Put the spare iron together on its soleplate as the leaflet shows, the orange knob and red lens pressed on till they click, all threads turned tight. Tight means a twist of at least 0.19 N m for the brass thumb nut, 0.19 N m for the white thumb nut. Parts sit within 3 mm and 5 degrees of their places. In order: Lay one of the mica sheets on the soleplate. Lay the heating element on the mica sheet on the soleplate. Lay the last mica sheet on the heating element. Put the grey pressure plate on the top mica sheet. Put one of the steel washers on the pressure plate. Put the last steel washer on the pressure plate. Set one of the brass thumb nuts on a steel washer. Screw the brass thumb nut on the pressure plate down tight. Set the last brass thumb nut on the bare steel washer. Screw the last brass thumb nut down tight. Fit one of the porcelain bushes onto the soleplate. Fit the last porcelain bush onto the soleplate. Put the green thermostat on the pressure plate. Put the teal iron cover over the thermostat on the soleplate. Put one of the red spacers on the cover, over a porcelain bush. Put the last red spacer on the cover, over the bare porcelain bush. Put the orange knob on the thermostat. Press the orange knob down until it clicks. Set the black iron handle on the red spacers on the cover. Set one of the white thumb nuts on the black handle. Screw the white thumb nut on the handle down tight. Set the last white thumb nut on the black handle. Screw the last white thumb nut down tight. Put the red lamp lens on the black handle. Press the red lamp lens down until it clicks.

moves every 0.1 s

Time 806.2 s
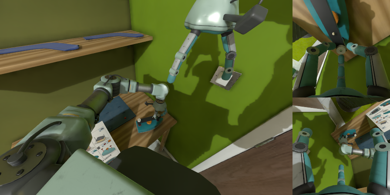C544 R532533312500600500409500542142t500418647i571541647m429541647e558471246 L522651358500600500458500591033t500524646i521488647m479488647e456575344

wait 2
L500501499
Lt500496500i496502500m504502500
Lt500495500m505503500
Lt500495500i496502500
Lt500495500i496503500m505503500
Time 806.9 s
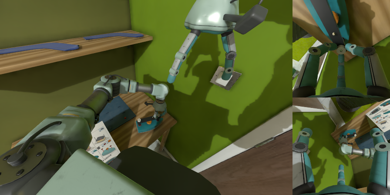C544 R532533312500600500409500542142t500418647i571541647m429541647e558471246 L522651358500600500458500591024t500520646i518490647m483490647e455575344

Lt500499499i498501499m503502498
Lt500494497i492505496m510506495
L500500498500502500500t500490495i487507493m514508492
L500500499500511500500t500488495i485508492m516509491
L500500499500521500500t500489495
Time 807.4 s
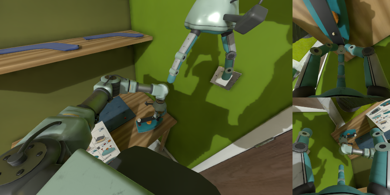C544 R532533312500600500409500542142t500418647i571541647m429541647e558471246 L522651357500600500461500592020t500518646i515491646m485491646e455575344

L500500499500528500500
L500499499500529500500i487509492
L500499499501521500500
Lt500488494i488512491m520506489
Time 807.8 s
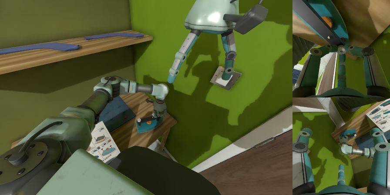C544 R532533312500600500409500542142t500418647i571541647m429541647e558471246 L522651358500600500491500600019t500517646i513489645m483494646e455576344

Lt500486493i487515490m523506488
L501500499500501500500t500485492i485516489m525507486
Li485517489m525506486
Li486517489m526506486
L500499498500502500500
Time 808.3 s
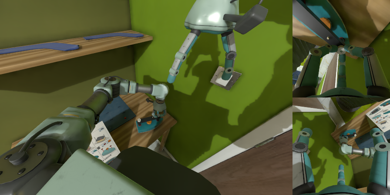C544 R532533312500600500409500542142t500418647i571541647m429541647e558471246 L522651358500600500494500600018t500517645i513489645m483494646e455577343

L500499498500509500500
L500499498500516500500i486518488m526505486
L500499499500515500500
Li487520488m527504486
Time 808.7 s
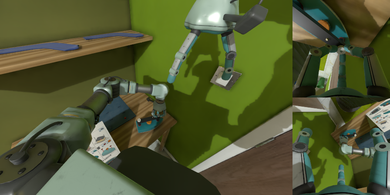C544 R532533312500600500409500542142t500418647i571541647m429541647e558471246 L522651357500600500507500600019t500517645i512488645m483495646e455577343

hold
Lt499485492i488522488m527502486
hold
L500499499500503500500
L500499499500510500500t499485492i489523488m528501486e503496501
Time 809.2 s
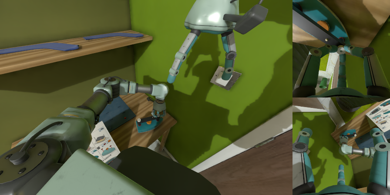C544 R532533312500600500409500542142t500418647i571541647m429541647e558471246 L522651357500600500510500600019t500517645i512488645m483495646e455577343

L500499499501517500500
L500499499501516500500t499485492i489524488m528500486
Lt499485492i488526486m526498487
hold
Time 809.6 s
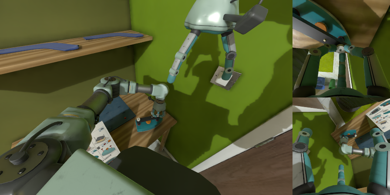C544 R532533312500600500409500542142t500418647i571541647m429541647e558471246 L522651358500600500525500597018t500517645i515487646m487495645e455577343

Lt499485492m524497488
L500500499
hold
L500500499500500500500t499488494i482519488m518499491
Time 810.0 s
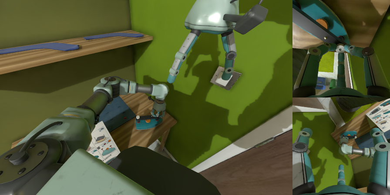C544 R532533312500600500409500542142t500418647i571541647m429541647e558471246 L522651358500600500525500597018t500517645i518489646m489493645e455577343

L500499499500490500500t500495498i493508496m507500497
L500499499500477500500t500501500i499499500m499501500
L501498498500473500500t500502500i501499500m498500500
L501498498500479500500t500503500i502498500m497499500
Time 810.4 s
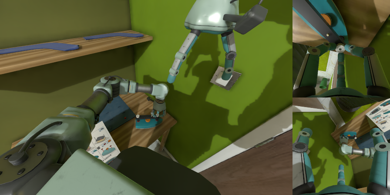C544 R532533312500600500409500542142t500418647i571541647m429541647e558471246 L522651358500600500505500600022t500519646i520488647m487492645e455576344

L500494498500488500500
L500490498
L500486498i499500500m496498501
L500485498t500501501i499501500m496498501
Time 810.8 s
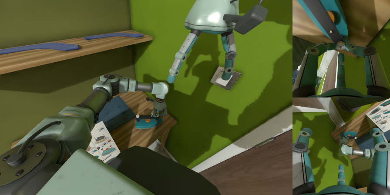C544 R532533312500600500409500542142t500418647i571541647m429541647e558471246 L522648358500600500494500600026t500521646i521487647m485491645e455573344

L500489499t500502501m496498501
L500494499t500502501i500501500m497498501
Lt500502500
hold
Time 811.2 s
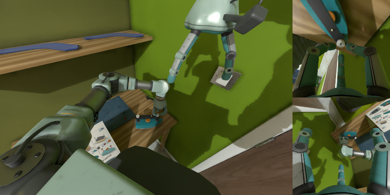C544 R532533312500600500409500542142t500418647i571541647m429541647e558471246 L522645358500600500495500600030t500523646i520488647m481489646e454572345

hold
Lm499500500
Lt500506502i505497502m494497502
Lt500523506i520489505m480488505
Lt500540504i537479503m463478503
Lt500547498i543475498m457475498
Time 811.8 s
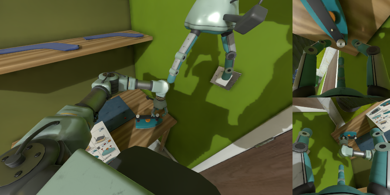C544 R532533312500600500409500542142t500418647i571541647m429541647e558471246 L522645358500600500495500600074t500546652i538478652m462477652e454572345

Lt500533495i533481495m467482495
Lt500521495
hold
Lt500504499i502499499
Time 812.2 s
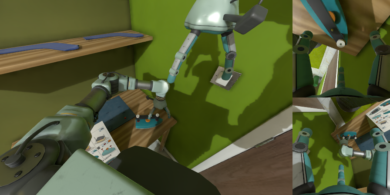C544 R532533312500600500409500542142t500418647i571541647m429541647e558471246 L522645358500600500495500600142t500582647i571459647m430460647e454572345

Lt500499500
Lt500495501i498501500m502501500
L500492499t500486500i491506500m509505500
L499483499i490506500m510505500
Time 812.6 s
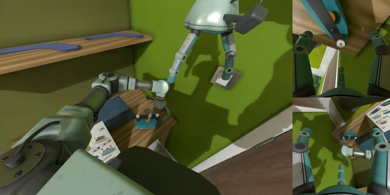C544 R532533312500600500409500542142t500418647i571541647m429541647e558471246 L522644357500600500495500600139t500577647i567461647m433462647e454571345

L491479500500497500500t500491499i491505499m509505499
L479482501500494500500t500494499i491505499m509505499
L468490503500490500500t500495500i491505500m510505500
L461497504500489500500t500495500i490506500m511506500
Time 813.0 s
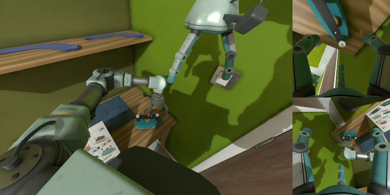C544 R532533312500600500409500542142t500418647i571541647m429541647e558471246 L516638358500600500489500599112t500565646i555468647m445469646e448567345

L458501504500488500500t500494500i490506500m511506500
L457502504500488500500t500493500i490506500m510506500
L458502504500487501500t500492500i490506500m510506499
L458503504500487501500t500492500i490506496m510506495
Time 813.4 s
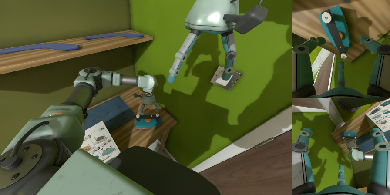C544 R532533312500600500409500542142t500418647i571541647m429541647e558471246 L502638360500600500474500597087t500557646i543475647m458476646e435566344

L458503504500487501500t500491500i490506492m510506491
L458503504500487500500t500491500i489506487m512507487
L458502504500487500500t500489496i489506490m511506491
L458502504500488500500t500488492i490506494m510506495
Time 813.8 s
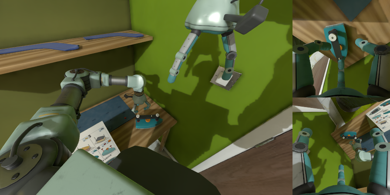C544 R532533312500600500409500542142t500418647i571541647m429541647e558471246 L487639362500600500459500591057t500545646i528484635m473484634e422565340

L458502504500488500500t500488489i491505498m509505499
L458503504500488500500t500487490i495503499m505503499
L458503504500487500500t500490494i495503500m504502500
L458503504500487500500t500493497
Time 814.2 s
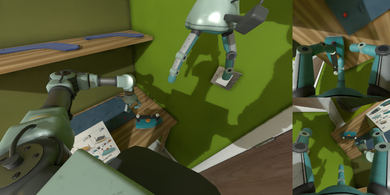C544 R532533312500600500409500542142t500418647i571541647m429541647e558471246 L472640364500600500446500584034t500529633i520488633m480489633e410565335

L460506504500488500500t500495499i498501500
L463511504500489501500t500496500
L469519503500491501500t500496500
L476525502500493500500t500497500
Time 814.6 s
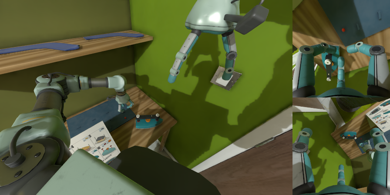C544 R533533312500600500409500542142t500418647i571541647m429541647e559471246 L459643366500600500435500576028t500523633i518489633m482489633e402565330

L485530501500496500500
L492532500500497500500
L497532499
L499532499
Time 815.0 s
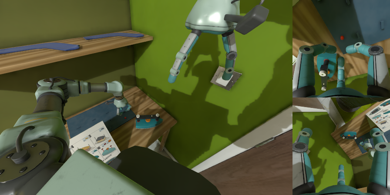C544 R533533312500600500409500542142t500418647i571541647m429541647e559471246 L455654366500600499432500573026t500521633i518489633m482489633e401570329

L500532499
L501532499e510512504
L501530498
L501526498
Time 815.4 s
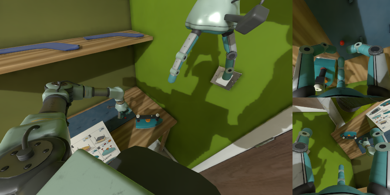C544 R533533312500600500409500542142t500418647i571541647m429541647e559471246 L455664366500600499432500573026t500521633i518489633m482489633e404574330

L500518498
L500509499
hold
hold
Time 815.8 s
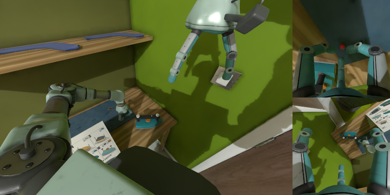C544 R533533312500600500409500542142t500418647i571541647m429541647e559471246 L455669366500600500432500573026t500521633i518489633m482489633e405577330

L501508500
L502515502501500500500
L503522502
L502523502
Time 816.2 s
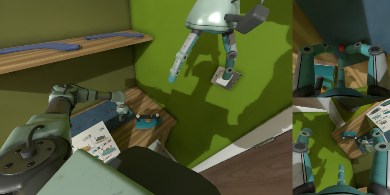C544 R533533312500600500409500542142t500418647i571541647m429541647e559471246 L455673367500600500432500573026t500521633i518489633m482489633e407579330

L501520500
L500515499
L500508498
hold
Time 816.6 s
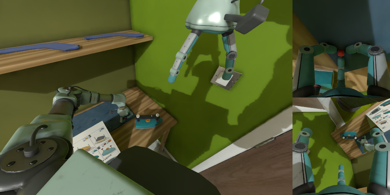C544 R533533312500600500409500542142t500418647i571541647m429541647e558471246 L455678368500600501432500573026t500521632i518490632m482489632e409582330

hold
hold
L500503499t500497501i497502501m503502501
L500502498t500496501i496502501m504502501
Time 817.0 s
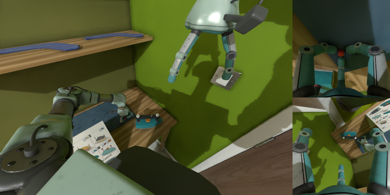C544 R532533312500600500409500542142t500418647i571541647m429541647e558472246 L455678368500600501432500573025t500520632i518490632m483490632e409582330

Lt500496500m504503500
L500502498t500496500i496502500m504503500
L500501498t500496500i496502500m504503500
L500500498i496502500m504502500
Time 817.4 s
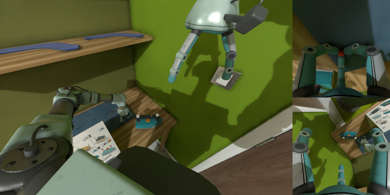C544 R532533312500600500409500542142t500418647i571541647m429541647e558471246 L455678368500600501432500573014t500515632i513493632m488493632e409582330

L500499498t500499500i500500501m500500501
L500497498t500500499i498501498m502501498
L500493499t500497497i495503496m505503496
L501489499
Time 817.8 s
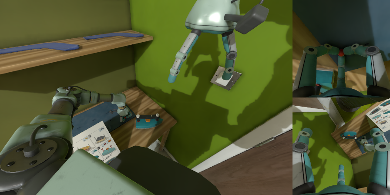C544 R533533312500600500409500542142t500418647i571541647m429541647e559471246 L455677367500600500432500573012t500514632i512493632m489494632e408581330

L500484499m505503497
L500480498t500497499
L500479499
L501480499
